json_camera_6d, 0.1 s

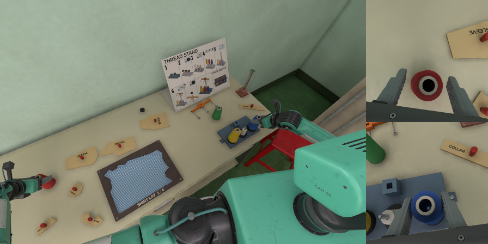R 414 -14 1009, -37 -3 93, 85 -41 33, 43. L -634 252 799, -7 2 100, 100 -1 7, 62. Base. Camera 913, 5 -55 -83
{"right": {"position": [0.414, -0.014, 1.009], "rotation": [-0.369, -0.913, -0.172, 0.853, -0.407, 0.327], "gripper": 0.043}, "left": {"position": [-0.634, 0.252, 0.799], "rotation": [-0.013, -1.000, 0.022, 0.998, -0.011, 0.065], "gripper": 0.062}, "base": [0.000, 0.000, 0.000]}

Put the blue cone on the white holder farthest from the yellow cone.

{"right": {"position": [0.414, -0.012, 1.013], "rotation": [-0.369, -0.913, -0.171, 0.853, -0.406, 0.327], "gripper": 0.036}, "left": {"position": [-0.634, 0.254, 0.802], "rotation": [-0.014, -1.000, 0.022, 0.998, -0.012, 0.066], "gripper": 0.062}, "base": [0.000, 0.000, 0.000]}
